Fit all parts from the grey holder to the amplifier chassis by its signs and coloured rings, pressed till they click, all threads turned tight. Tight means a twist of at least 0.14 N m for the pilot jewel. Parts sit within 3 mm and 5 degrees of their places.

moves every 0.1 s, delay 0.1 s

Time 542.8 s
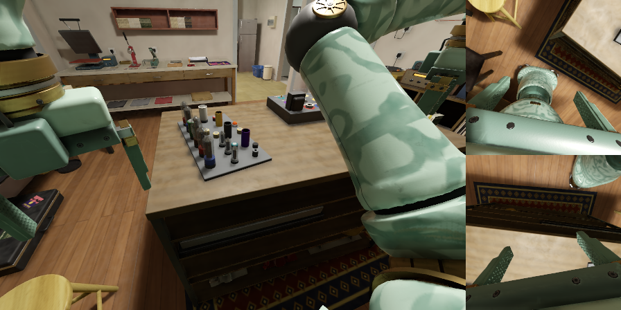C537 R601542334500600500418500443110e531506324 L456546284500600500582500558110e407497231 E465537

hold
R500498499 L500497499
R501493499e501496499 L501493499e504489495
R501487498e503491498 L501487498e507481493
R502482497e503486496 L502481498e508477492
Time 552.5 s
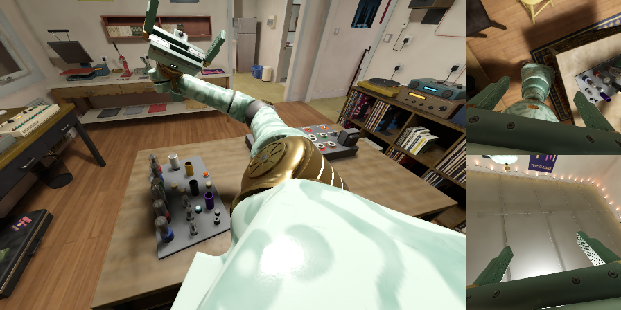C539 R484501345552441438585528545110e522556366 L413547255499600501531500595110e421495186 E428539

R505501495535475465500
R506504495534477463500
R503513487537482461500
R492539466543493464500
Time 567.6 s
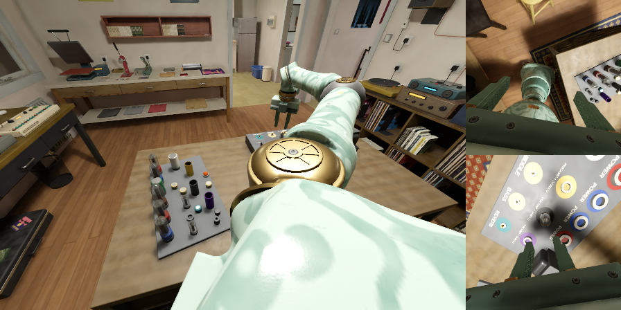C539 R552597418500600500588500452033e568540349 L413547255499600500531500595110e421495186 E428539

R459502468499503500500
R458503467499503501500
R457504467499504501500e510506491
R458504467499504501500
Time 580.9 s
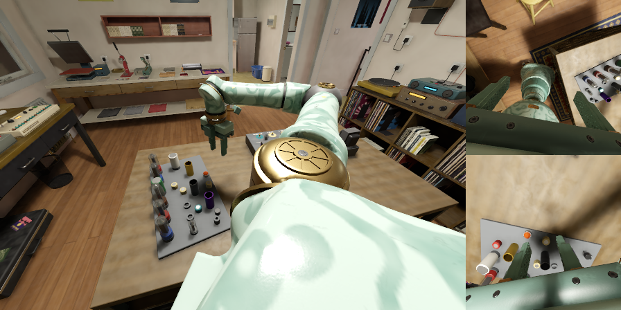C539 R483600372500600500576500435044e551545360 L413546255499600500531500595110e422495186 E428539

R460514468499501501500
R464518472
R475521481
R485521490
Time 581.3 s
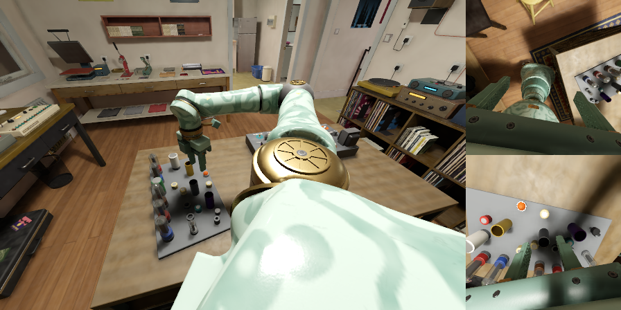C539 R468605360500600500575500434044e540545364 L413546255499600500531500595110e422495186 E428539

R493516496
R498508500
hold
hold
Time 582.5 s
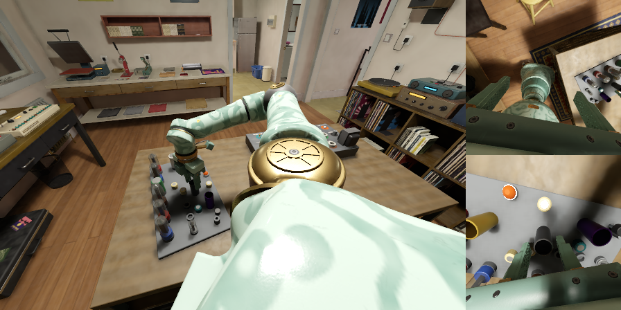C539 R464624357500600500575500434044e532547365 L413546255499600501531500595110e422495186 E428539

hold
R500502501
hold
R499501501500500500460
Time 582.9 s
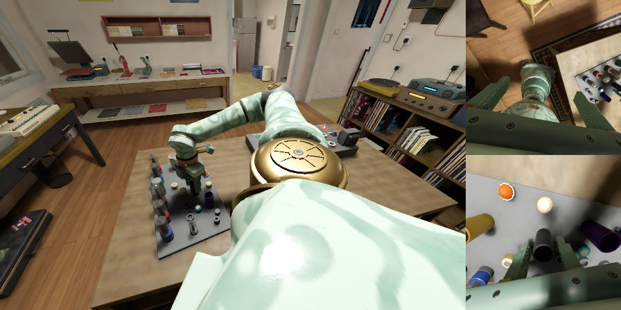C539 R464627357499600500575501434044e531547366 L413547255499600500531500595110e421495186 E428539

R499501501500500500460
R499502502500500500465
hold
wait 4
R501491503
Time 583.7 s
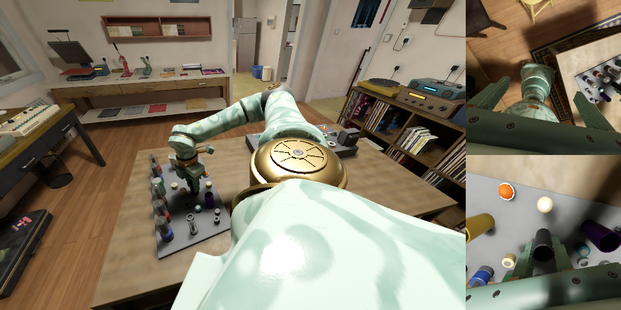C539 R464627357499600500575501434029e531547366 L413547255499600501531500595110e421495186 E428539

R504480505
R512472510
R521468517
R529470523
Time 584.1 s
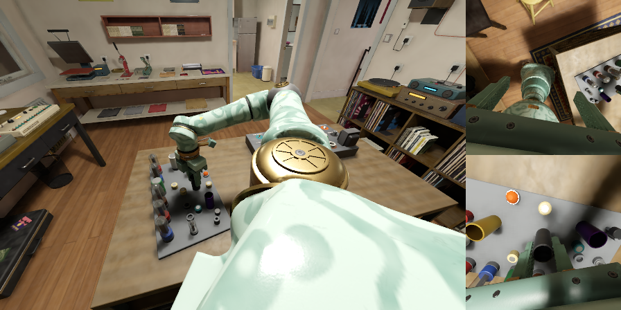C539 R467619359499600500575501434029e536546365 L413547255499600500531500595110e422495186 E428539

R534474526
R536478528
R537481529
R538484530
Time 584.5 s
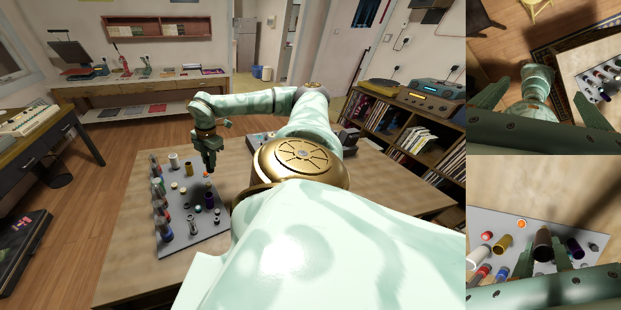C539 R483605371499600500575501434029e556545357 L413547255499600501531500595110e421495186 E428539

R539485530e526499484
R540486531e524499484
R540488531e521496485
R540489531500499499500e517493487
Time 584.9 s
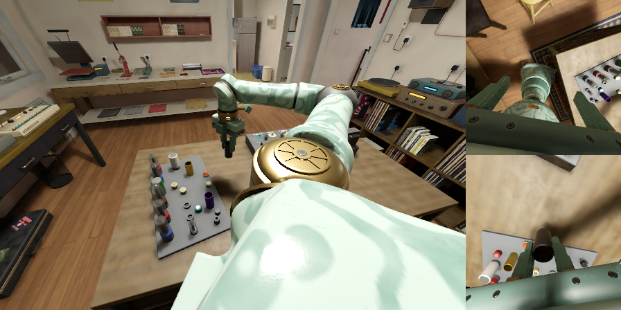C539 R499598382499600500575501434029e564544352 L413546255499600501531500595110e421495186 E428539

R540490531e515493488
R539490531
R540491531
R540492532
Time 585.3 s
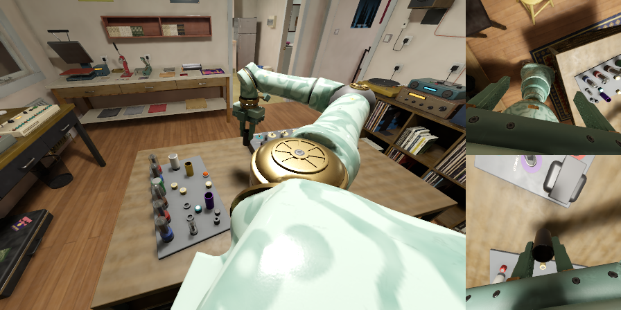C539 R517594395499600500576500435029e570542348 L413547255499600501531500595110e421495186 E428539

R540493532
R540494532e502495498
R540495532
R541498532
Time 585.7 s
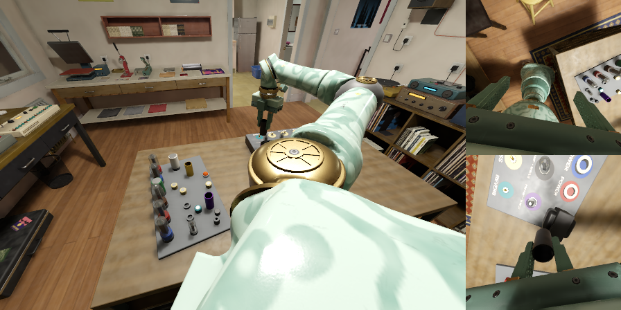C539 R538589409499600500576501435029e570538348 L413547255499600501531500595110e421495186 E428539

R540502532
R538508531
R534514528
R523518521
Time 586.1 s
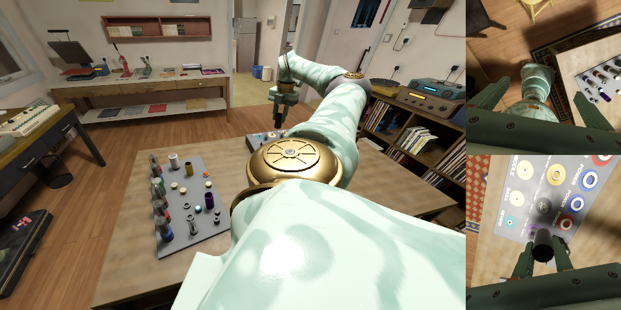C539 R556590421499600500576501435029e563538353 L413547255499600501531500595110e421495186 E428539

R511520513
R504515507
R501508504
hold
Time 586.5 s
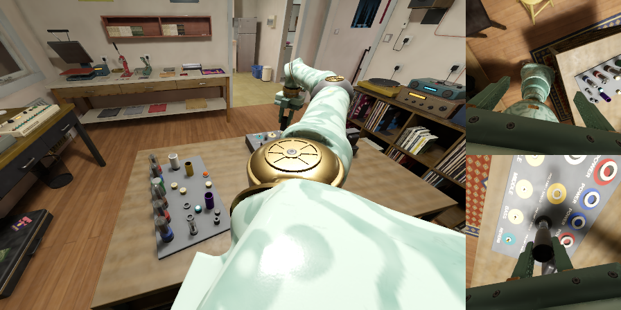C539 R561596425499600500576501435029e560541355 L413547255499600501531500595110e421495186 E428539

R499502503
R499502503
hold
R500503503
R500509503
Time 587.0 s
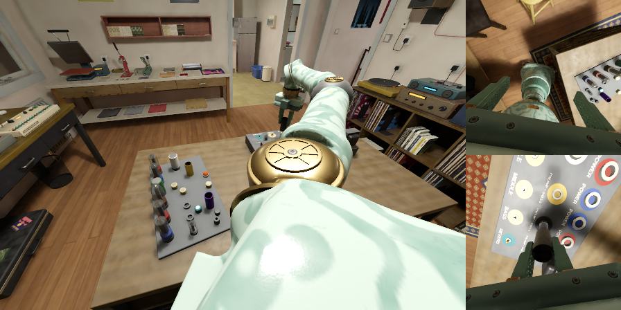C539 R561597425500600500576500435029e560541355 L413547255499600500531500595110e421495186 E428539

R500515503
R500520503e508509495
R500522503
R500522503
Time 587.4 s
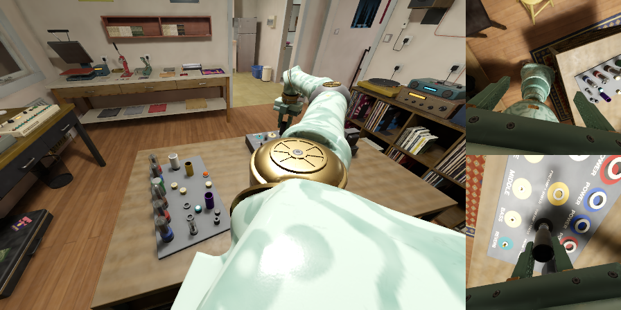C539 R561605425499600500576501435029e559545355 L413547255499600501531500595110e421495186 E428539

R500521503
R499518503
R499514503
R500510503
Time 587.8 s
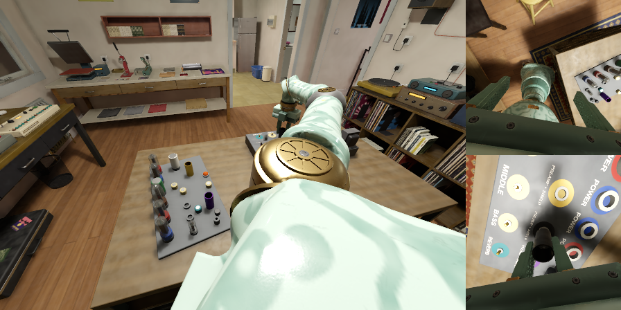C539 R560612425500600500576500435029e559547356 L413547255499600501531500595110e421495186 E428539

R500507503
R500506503
R500506503
hold
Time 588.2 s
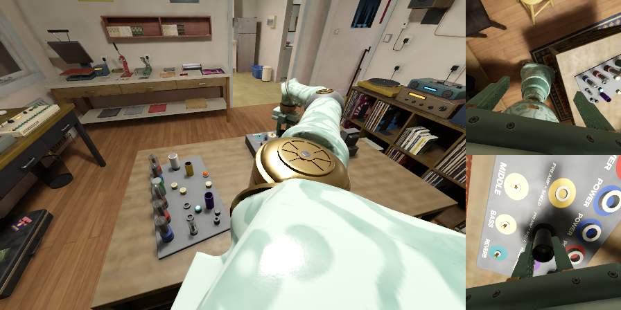C539 R561614425500600500576500435029e558548356 L413547255499600501531500595110e421495186 E428539

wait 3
R500503503
hold
R500503504
hold
hold
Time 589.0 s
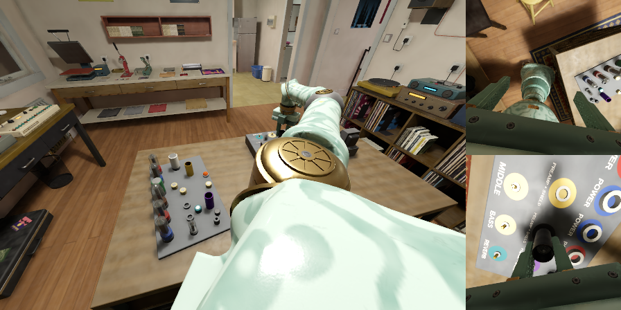C539 R560614425500600500576500435029e558548356 L413547255499600500531500595110e421495186 E428539

R500506503
R500510504
R499511505
R500513505
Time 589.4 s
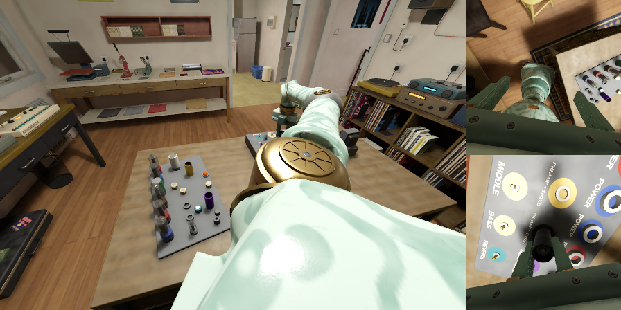C539 R561615426500600500576500435029e557549357 L413547255499600501531500595110e421495187 E428539

hold
R500513505
hold
hold
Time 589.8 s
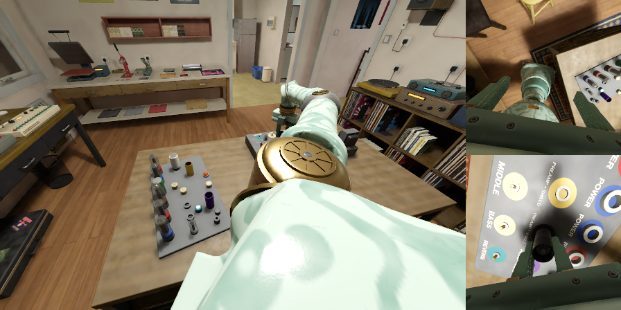C539 R561615426500600501576500435029e557549358 L413547255499600501531499595110e421495187 E428539

R500510505
R500507505
R500504505
R500502504
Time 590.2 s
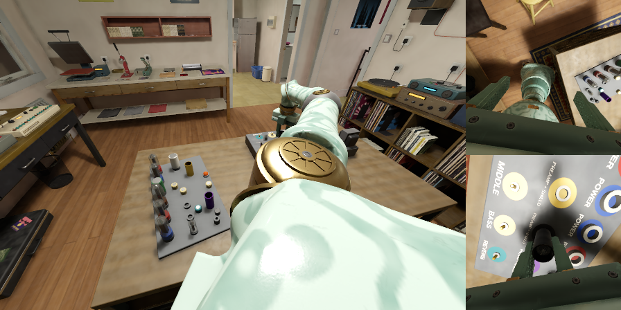C539 R561615425500600500576500435029e557549357 L413547255499600501531500595110e421495186 E428539

hold
hold
R499502504500499500513
hold
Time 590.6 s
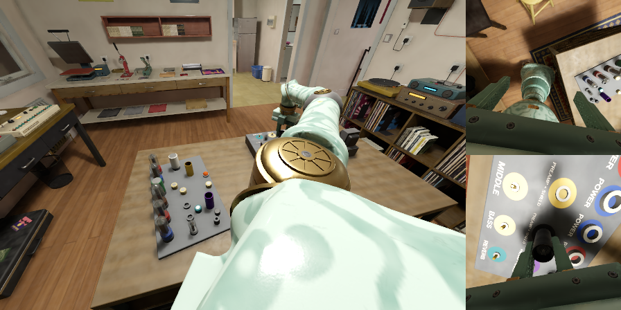C539 R561615425500600500576500435029e558548356 L413547255499600501531500595110e421495186 E428539

hold
hold
R501501503
R500492503
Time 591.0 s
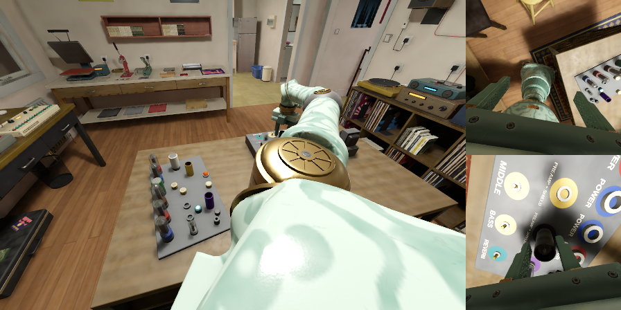C539 R560615425500600500576500435042e558548356 L413547255499600500531500595110e421495186 E428539

R499482502
R496470498e518487490
R491462493
R482465484500499500500
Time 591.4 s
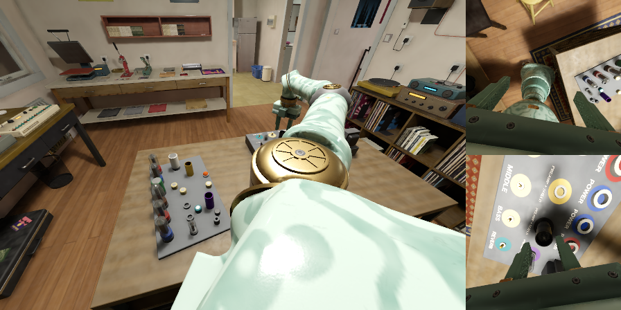C539 R559604424500600500576500435042e560545355 L413547255499600500531500595110e421495186 E428539

R474474475499498500500
R468487469499497500500
R465499465499497500500e524500479
R463505463499496501500e522505479
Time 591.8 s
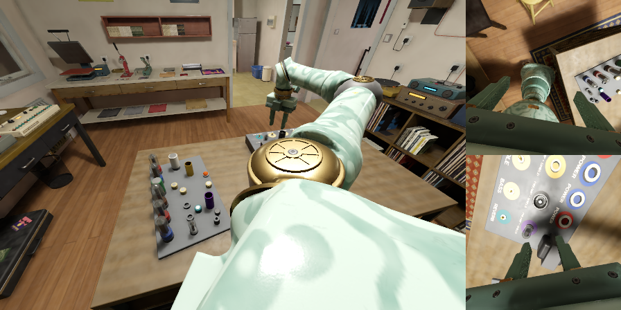C539 R548594412500600501578500438042e570538347 L413547255499600500531500595110e421495186 E428539

R463507463499496501500e517504483
R463508464499496501500e512505488
R463508464499496500500e509506491
R463508463499496500500e506505494
